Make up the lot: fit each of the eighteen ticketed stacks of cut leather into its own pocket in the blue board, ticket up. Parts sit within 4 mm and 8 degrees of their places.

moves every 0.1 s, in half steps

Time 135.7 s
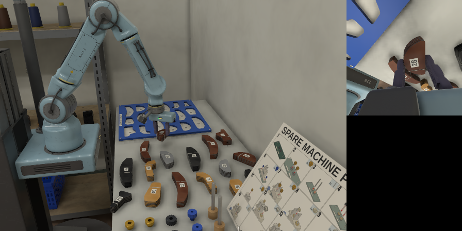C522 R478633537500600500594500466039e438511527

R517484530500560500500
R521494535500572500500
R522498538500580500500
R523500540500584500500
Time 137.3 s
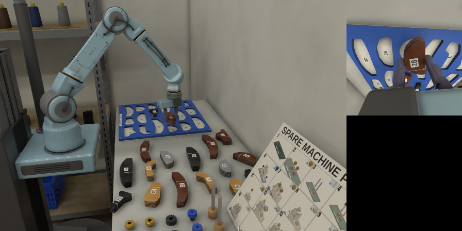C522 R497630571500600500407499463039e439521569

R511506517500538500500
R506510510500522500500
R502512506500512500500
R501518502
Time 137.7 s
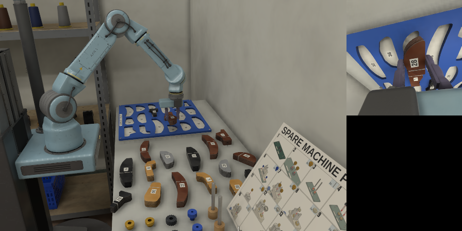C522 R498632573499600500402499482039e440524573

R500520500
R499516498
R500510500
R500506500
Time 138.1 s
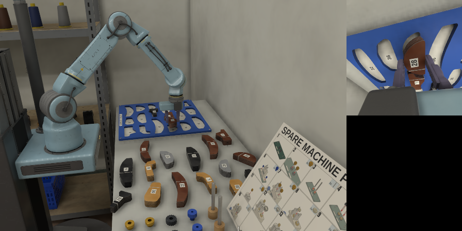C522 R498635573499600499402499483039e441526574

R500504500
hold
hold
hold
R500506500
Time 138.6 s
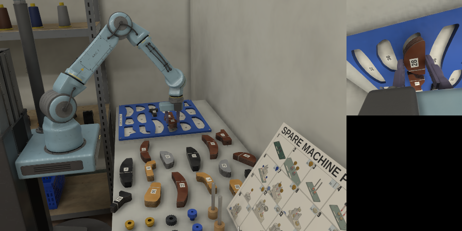C522 R498636573499600499402499483039e442527574

R500514500
R500520500
R500522500
R500518500
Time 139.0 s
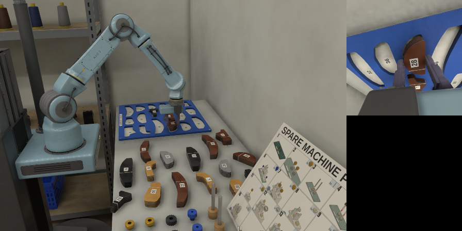C522 R498640573499600499402499482039e444529574

R500512500
R500506500
R500504500
hold
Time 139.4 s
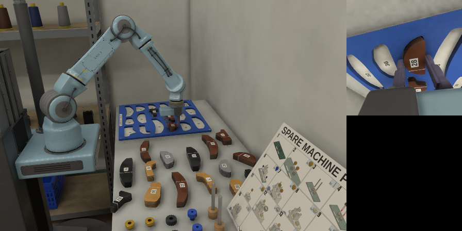C522 R498642573499600499402499483039e445530575

hold
hold
R500500500500500500510
R500500500500500500506
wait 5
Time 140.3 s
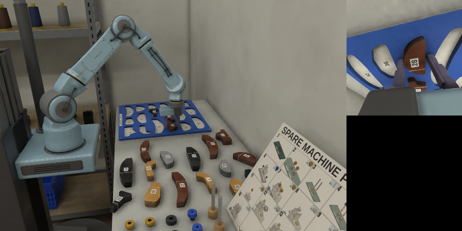C522 R498642573499600500402499483045e445530575

hold
R502494499
R503484501
R502470499
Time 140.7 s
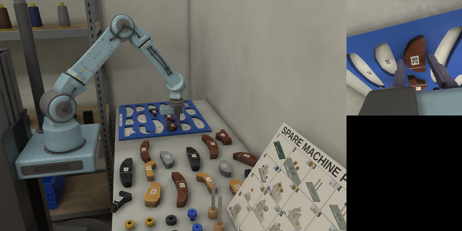C522 R499639573499600499402499482045e444529574

R498462496
R493464483500502500495
R483480468
R472492447
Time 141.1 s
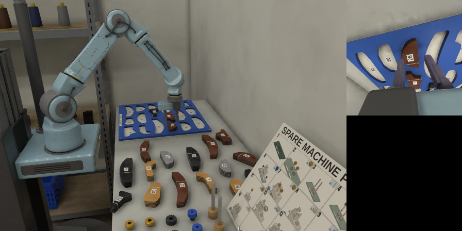C522 R496633568499600499401499483040e440524572

R459498426500502500500
R449498408
R444500396500502500500
R438500387500504500500
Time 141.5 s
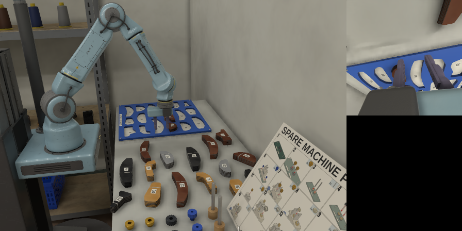C522 R485633548500600500401500485040e439517560

R438500387500504500500
R441500394
R448502405500502500500
R457504423
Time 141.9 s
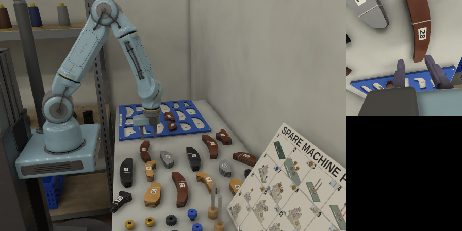C522 R473633526500600500401500487040e437512544

R467506442499502503500
R478508462
R489510479500502500500
R493512488
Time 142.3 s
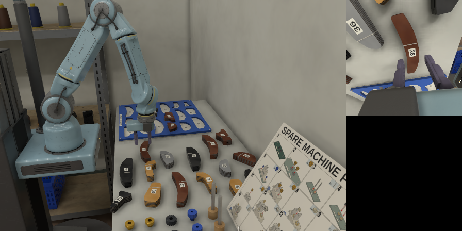C522 R469635518500600500401500488040e438511537

R496516495
R500516500
R503512501
hold
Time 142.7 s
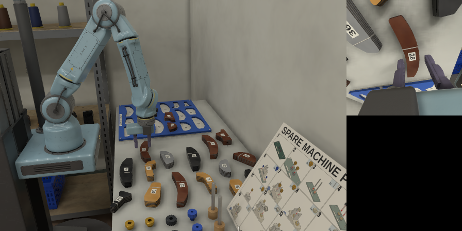C522 R469638518500600500401500488040e440513536

R500502500
hold
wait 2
R500504500
R500510500
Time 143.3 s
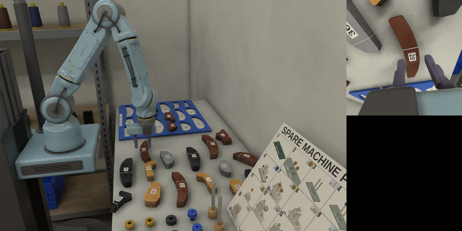C522 R469639518500600500401500488040e441513535

R499518498
R499520498
R500516500
R500510500
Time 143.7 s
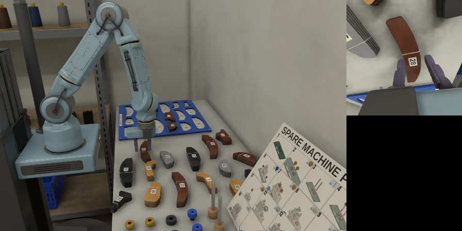C522 R469642518500600500401500488040e444515534

R500506500
R500502500500498500500
hold
R500500500500500500482
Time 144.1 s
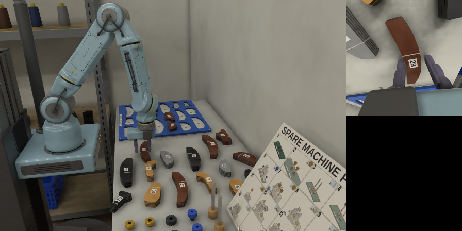C522 R469643518500600500401500487040e445516533

hold
hold
hold
hold
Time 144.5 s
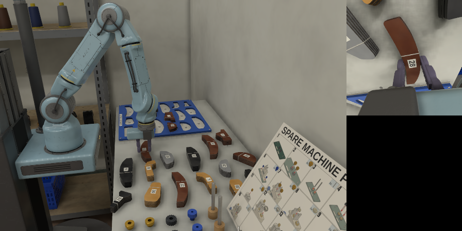C522 R469643518500600500401500487030e445516533

hold
hold
hold
R500488500
R501474502
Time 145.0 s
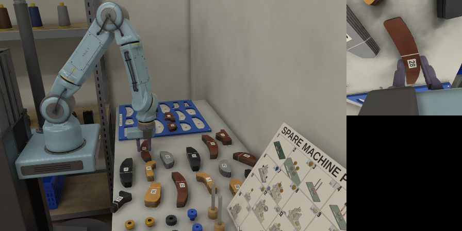C522 R469641518500600500401500487030e444515534

R502464504500498500500
R503460507500492500500
R508458518500482500490
R511462532498468501500
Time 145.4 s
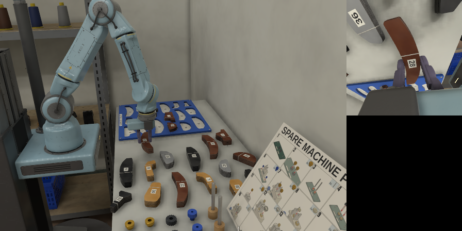C522 R470633521500600500403500478030e437510538

R517476551498452501500
R524486568500436500500
R529494581500422500500
R530498589500416500500
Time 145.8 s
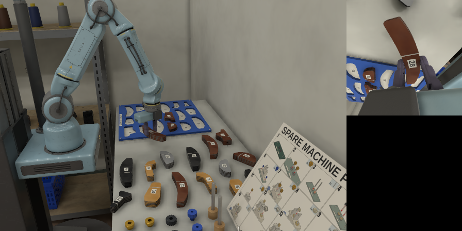C522 R475630536499600499426499432030e433509544

R530500594502412499500
R532500593502412499500
R532500593500412500500
R533500595500412500500
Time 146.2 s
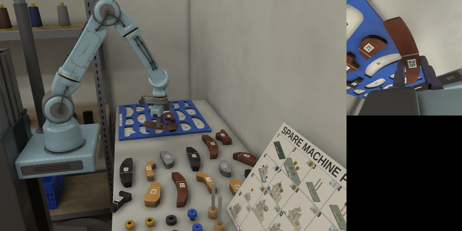C522 R481630554500600500476499403030e436512549

R531500591500414500500
R532500593502412499500
R533500595502412499500e522524528
R531500591500412500500
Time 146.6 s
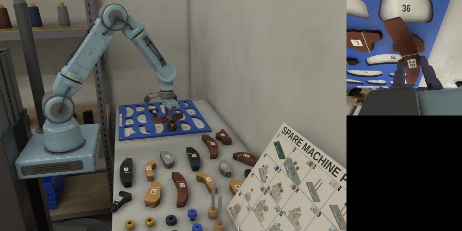C522 R489630577500600500548500412030e440516554

R531500595500410500500
R532500593500410500500
R532500593502412499500
R531500591502412499500
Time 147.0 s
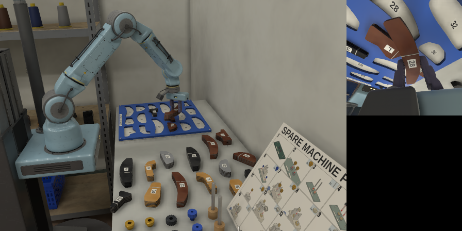C522 R495630598500600500593500462030e447523560

R530500583500420500500
R525502572500432500500
R518506555502448499500
R514508540502462499500
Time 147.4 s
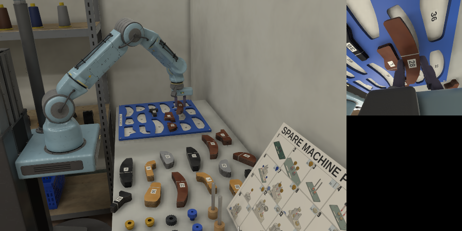C522 R500631612500600500600500508030e453532564

R507508523500476500500
R504512514500486500500
R502516506
R501520502
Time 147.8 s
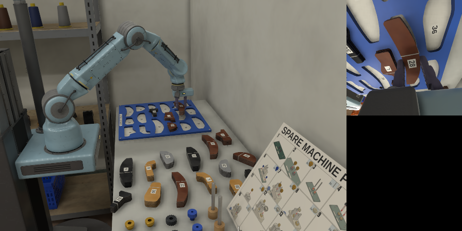C522 R501633614500600500598500517030e455535566

R500516500
R500510500
R499506498
R500504500
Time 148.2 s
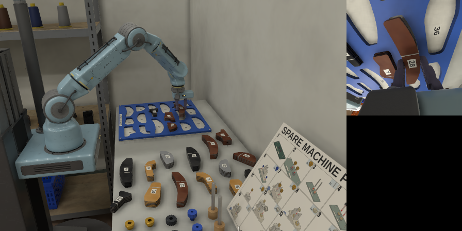C522 R501636614500600500599500517030e456536567

hold
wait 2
R502506499
R502514499502500499500
R502520499
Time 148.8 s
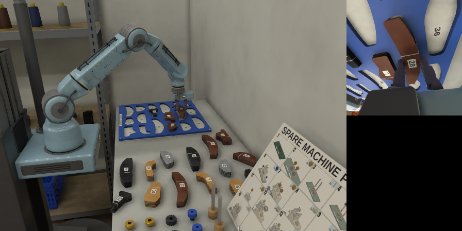C522 R501638614500600500599500517030e456537567

R499520498
R500516500
R500512500
R500506500
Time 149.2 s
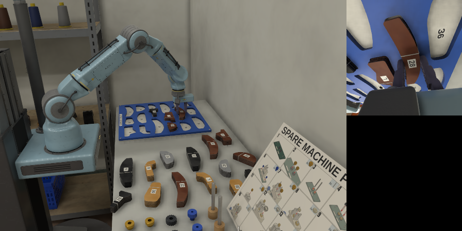C522 R501641614500600501599500517030e458539567

R500504500
R500502500
hold
hold
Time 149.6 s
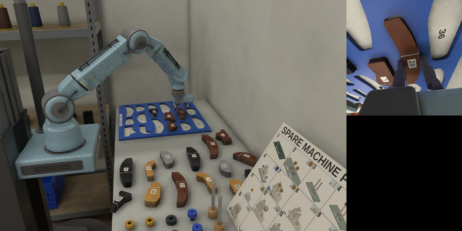C522 R501642614500600500599500517030e458539568

R500502500500500500510
R500502500500500500506
hold
hold
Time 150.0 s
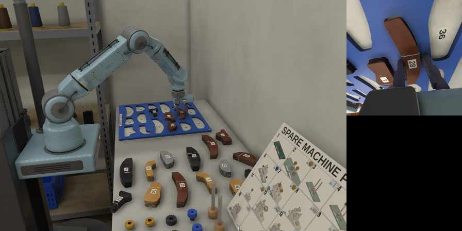C522 R501642614500600500599500517036e458539568

R500494500
R497482499
R497470497
R500460496
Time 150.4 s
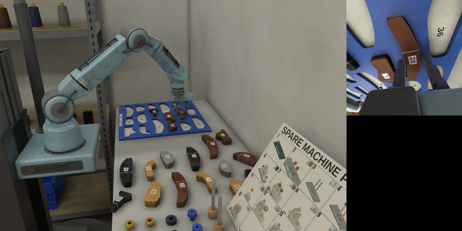C522 R501639614500600500599500517036e456537567

R509466485500500500523
R519478468
R530490447
R541496427
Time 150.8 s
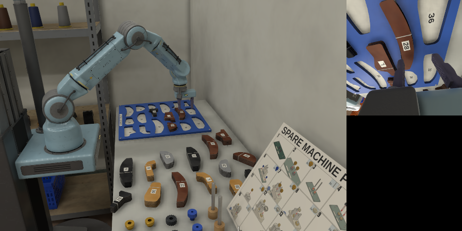C522 R505633607500600500599500517059e456534562

R553500409
R562502394
R565502384
R566500382
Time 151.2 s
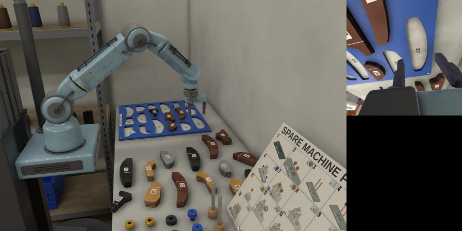C522 R517633585500600500599500517059e462535548

R566500386500502500500
R566500386
R562500392
R555502404
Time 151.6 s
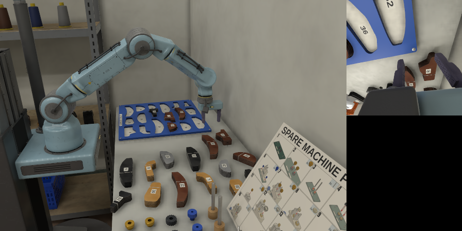C522 R532633561500600500599500516059e467540535

R545504421
R534506441
R521506461
R512510478
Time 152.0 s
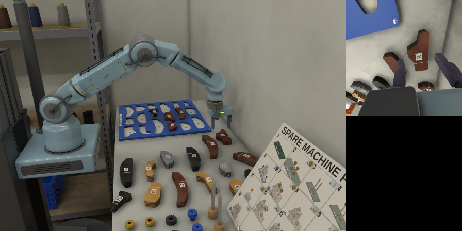C522 R539634548500600500599500516059e470545528

R507512491
R503516497
R500516500
R500512500
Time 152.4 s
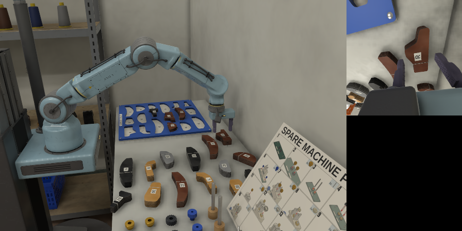C522 R540638546500600500599500516059e471547527

R501506502
hold
hold
hold
R500506500
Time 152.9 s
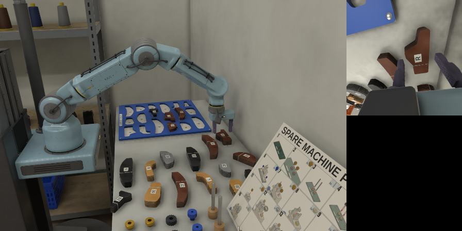C522 R541638546500600500599500516059e472547527

R502512499
R502518499
R500518500
R500516500
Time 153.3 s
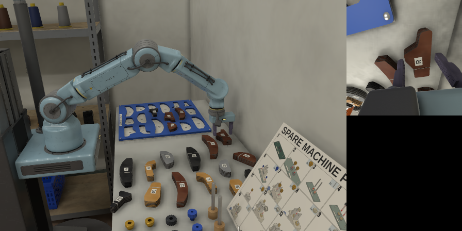C522 R541642546500600500599500516059e473549527

R500510500
R500506500
hold
hold
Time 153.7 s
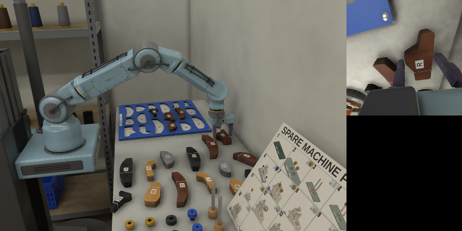C522 R541643546500600500599500516059e473550527

R500500500500500500482
hold
hold
hold
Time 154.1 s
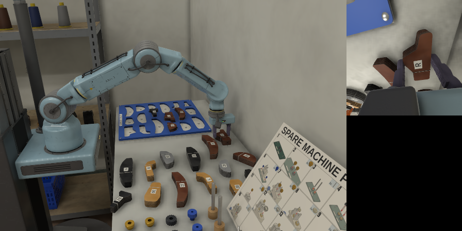C522 R541643546500600500599500516049e473550527

hold
hold
hold
R500500500500500500490
hold
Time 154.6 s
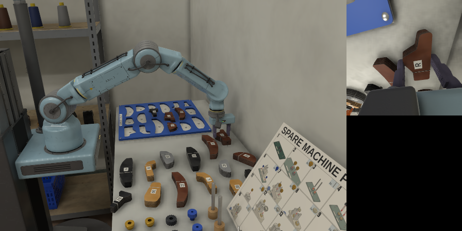C522 R541643546500600500599500516048e473550527

hold
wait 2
R500488500
R500474500
R498462501500502500500
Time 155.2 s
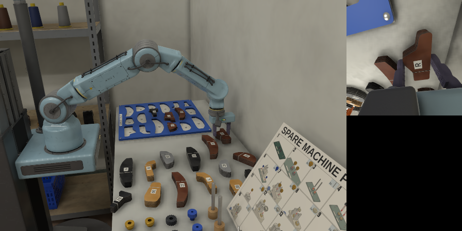C522 R541641546500600500599500516048e472549527

R494460502500508500500
R483460505500518500500
R468462507500532500500
R451472512498548501500
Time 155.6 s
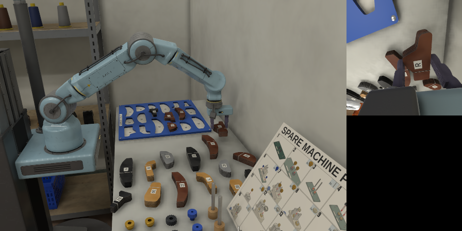C522 R537632547500600500600500502048e468541528

R437484515498562501500
R423492519500574500500
R415496520500584500500
R411498521500588500500
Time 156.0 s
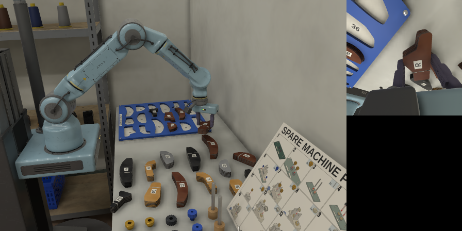C522 R523630550500600500591500458048e459529534

R412500523500588500500
R413500521500588500500
R411500521500588500500
R411500521501588502500
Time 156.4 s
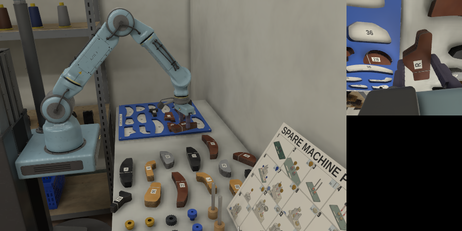C522 R502630555501600500538500407048e447519543

R414500523501588502500
R414500523498588501500
R412500523498588501500
R411500521501588502500
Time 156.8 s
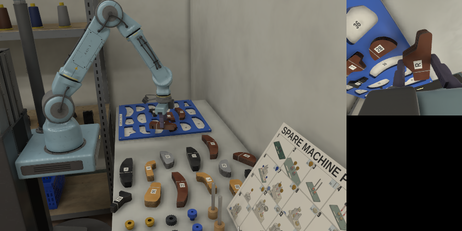C522 R485630559500600499481499402048e436513553

R411500521501588502500
R411498521500588500500
R414500523498586501500
R423502519501578502500
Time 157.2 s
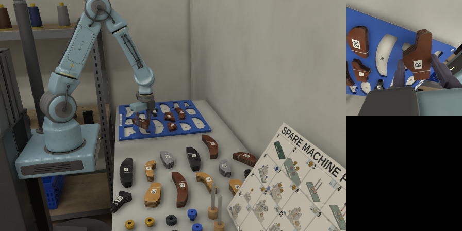C522 R464630564500600499420500441048e423508560

R433504517501568502500
R448504511501552502500
R461506510500538500500
R476508505500524500500
